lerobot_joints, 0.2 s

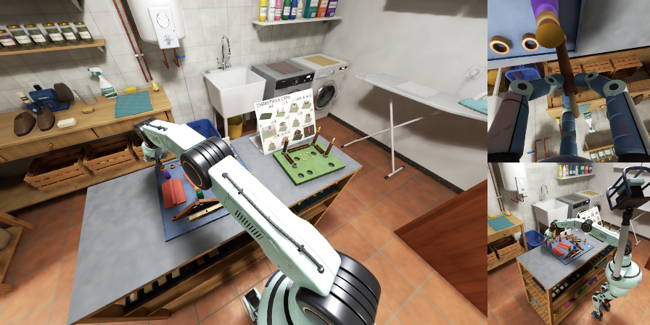R joints -20 60 41 -3 43 -36, 758 274 115, 47 17 -87, 45 80 40, 15, tips 0 -16 146, 14 8 146, -13 7 146. Torso joints 292. Base. Camera 41 171 684, 60 -33 -73, -48 -87 0
{"j1.pos": -19.6, "j2.pos": 59.6, "j3.pos": 40.8, "j4.pos": -2.9, "j5.pos": 43.3, "j6.pos": -35.9, "grip.pos": 11, "thumb_x.pos": 0.0, "thumb_y.pos": -15.6, "thumb_z.pos": 146.4, "index_x.pos": 14.1, "index_y.pos": 8.1, "index_z.pos": 146.3, "middle_x.pos": -13.1, "middle_y.pos": 7.1, "middle_z.pos": 146.0, "t1.pos": 291.8, "forward.pos": 0.0, "left.pos": 0.0, "turn_left.pos": 0.0}

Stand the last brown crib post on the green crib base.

{"j1.pos": -19.7, "j2.pos": 59.6, "j3.pos": 40.8, "j4.pos": -2.9, "j5.pos": 43.2, "j6.pos": -35.9, "grip.pos": 0, "thumb_x.pos": 0.0, "thumb_y.pos": -5.8, "thumb_z.pos": 141.8, "index_x.pos": 1.5, "index_y.pos": 0.4, "index_z.pos": 139.5, "middle_x.pos": -1.0, "middle_y.pos": 0.9, "middle_z.pos": 139.1, "t1.pos": 291.8, "forward.pos": -0.1, "left.pos": 0.2, "turn_left.pos": 0.0}
